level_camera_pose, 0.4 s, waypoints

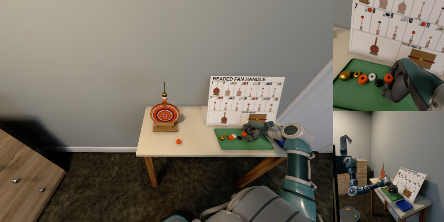R 438 540 388, -41 91 6, 17 1 99, 12, tips 17 28 107, 18 64 108, 7 45 63, -10 43 56, -22 42 51. Base. Head -25 42. Camera 557, 0 67 74, 100 0 0
R610635347459591506517501599012t500500500i500500500m500500500r500500500l500500500 B500500500 E500500

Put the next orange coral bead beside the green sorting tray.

R610638347459591507517501599000t500505498i501493497m500499500l501499501 E501500
